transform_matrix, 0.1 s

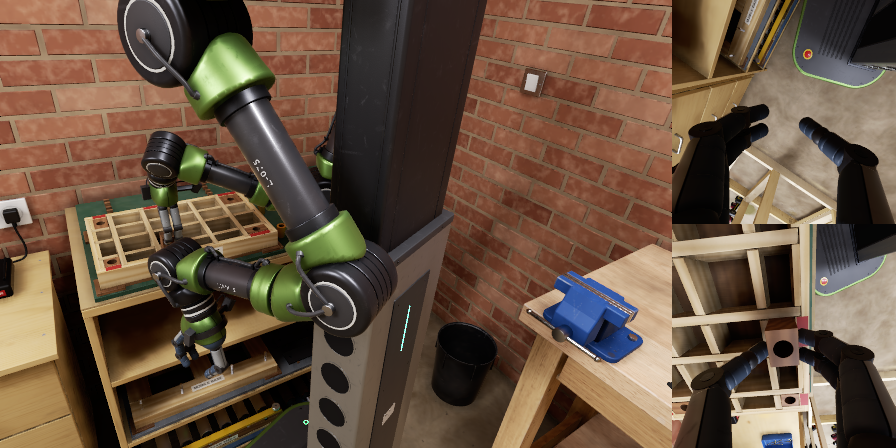R 419 92 956, -1 0 -100, -94 34 1, 27, tips 0 -23 145, 12 21 146, -12 21 147. L 134 229 834, 20 3 -98, -97 -15 -21, 32, tips 0 25 145, 12 -24 146, -12 -24 146. Base. Camera -417 563 1513, 51 -70 -49, -78 -62 7
right matrix: -0.338 -0.941 -0.013 0.419 -0.941 0.338 0.000 0.092 0.005 0.012 -1.000 0.956; gripper: 0.027; thumb: 0.000 -0.023 0.145; index: 0.012 0.021 0.146; middle: -0.012 0.021 0.147
left matrix: 0.149 -0.968 0.203 0.134 -0.989 -0.146 0.029 0.229 0.001 -0.206 -0.979 0.834; gripper: 0.032; thumb: 0.000 0.025 0.145; index: 0.012 -0.024 0.146; middle: -0.012 -0.024 0.146
base: 0.000 0.000 0.000

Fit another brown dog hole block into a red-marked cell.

right matrix: -0.338 -0.941 -0.012 0.419 -0.941 0.338 0.000 0.092 0.004 0.012 -1.000 0.950; gripper: 0.012; thumb: 0.000 -0.008 0.139; index: 0.012 0.008 0.142; middle: -0.012 0.008 0.143
left matrix: 0.149 -0.968 0.204 0.134 -0.989 -0.146 0.030 0.229 0.000 -0.206 -0.979 0.834
